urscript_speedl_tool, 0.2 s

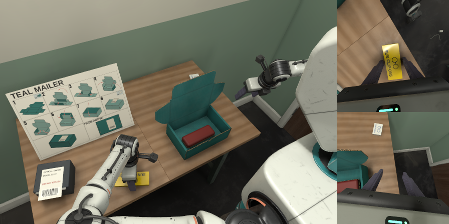R 384 744 706, -9 91 40, 97 0 23, 72. L -104 876 358, 0 100 0, 6 0 -100, 71. Base. Camera 890, 3 78 63, 100 -4 0

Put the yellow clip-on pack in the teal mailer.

speedl(in_tool([0.000, 0.000, 0.000, 0.00, 0.00, 0.00]), a=5) # right
rq_move(111) # right
speedl(in_tool([0.000, 0.000, 0.003, 0.00, 0.00, 0.00]), a=5) # left
rq_move(161) # left
set_base([0.000, 0.000, 0.00])
